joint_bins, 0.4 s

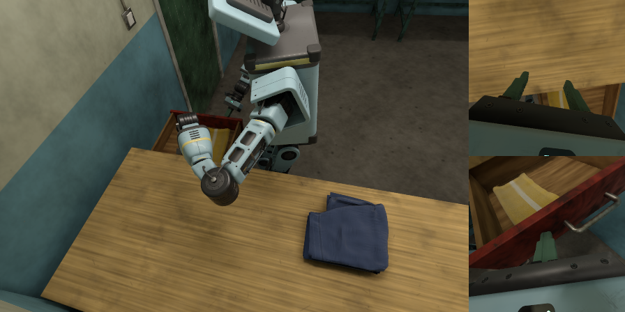R joints 12 56 -64 100 21 1 12, 287 -199 731, 49 66 -57, 81 -59 0, 0. L joints 72 63 -76 130 70 -96 125, 334 289 984, 7 12 -99, 86 -51 0, 70. Torso joints 519. Base. Camera 22 925 1893, 13 -58 -80, -99 -9 -10

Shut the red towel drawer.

127 116 133 130 125 115 126 0 128 128 128 128 128 128 128 163 128 128 128 128
